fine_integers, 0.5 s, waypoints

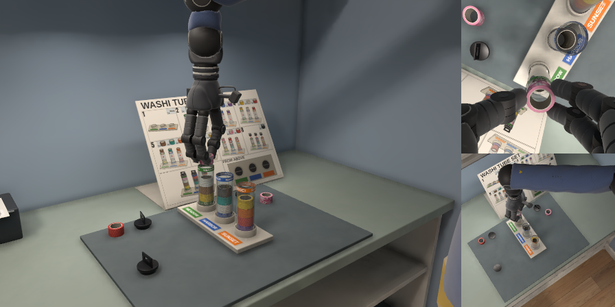R 906 -73 165, 0 0 -100, -56 83 0, 23, tips 0 -23 176, 15 23 178, -15 21 178. Base. Camera 80 304 442, 84 -45 -29, -47 -88 1
90598,-7262,16469,9188,-30036,-24,2303,0,-2329,17603,1517,2321,17780,-1517,2127,17751,0,0,0

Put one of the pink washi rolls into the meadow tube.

90774,-7232,15631,9078,-30127,-133,816,0,-1414,17295,1517,1550,17569,-1517,1476,17549,2,5,-2
